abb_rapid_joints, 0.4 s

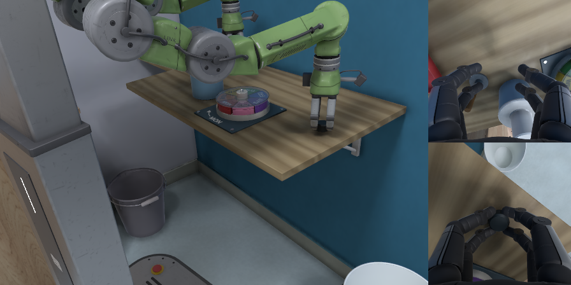R joints 19 -25 76 47 138 122 -87, 449 -327 25, 0 0 -100, -90 -44 0, 8, tips 19 -13 145, 18 11 144, -18 12 144, -18 -14 145. L joints -10 17 60 23 137 124 -157, 600 103 100, 0 0 -100, -57 -82 0, 57, tips 19 37 146, 18 -37 147, -18 -37 147, -18 36 147. Torso joints 735. Base. Camera -315 -739 463, 59 64 -49, 70 -71 -9
T_ROB_R: MoveAbsJ [19.4,-25.1,75.8,47.5,138.4,121.5,-87.2], vmax, fine, tool0;
T_ROB_R: g_MoveTo 8.3;
T_ROB_R: Set_thumb [18.8,-13.0,144.5];
T_ROB_R: Set_index [18.4,11.3,143.9];
T_ROB_R: Set_middle [-18.4,12.0,143.8];
T_ROB_R: Set_ring [-18.4,-14.1,144.6];
T_ROB_L: MoveAbsJ [-10.2,16.6,60.4,22.7,136.8,124.0,-157.4], vmax, fine, tool0;
T_ROB_L: g_MoveTo 57.2;
T_ROB_L: Set_thumb [18.5,36.6,146.1];
T_ROB_L: Set_index [18.4,-36.5,146.7];
T_ROB_L: Set_middle [-18.4,-36.7,146.8];
T_ROB_L: Set_ring [-18.4,36.2,146.8];
Set_torso [734.5];
Set_base [0.0,0.0,0.0];

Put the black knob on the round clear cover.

T_ROB_R: MoveAbsJ [13.0,-31.7,86.5,49.1,132.6,130.9,-100.5], vmax, fine, tool0;
T_ROB_R: g_MoveTo 0.0;
T_ROB_R: Set_thumb [18.3,-4.3,140.7];
T_ROB_R: Set_index [18.4,-0.6,139.0];
T_ROB_R: Set_middle [-18.4,0.3,139.0];
T_ROB_R: Set_ring [-18.4,0.0,138.9];
T_ROB_L: MoveAbsJ [-10.2,16.6,60.2,22.8,136.9,123.9,-157.4], vmax, fine, tool0;
T_ROB_L: g_MoveTo 57.0;
T_ROB_L: Set_thumb [18.5,36.0,146.1];
T_ROB_L: Set_index [18.4,-36.6,146.6];
T_ROB_L: Set_middle [-18.4,-36.6,146.9];
T_ROB_L: Set_ring [-18.4,36.1,146.9];
Set_torso [735.5];
Set_base [0.1,0.0,0.0];
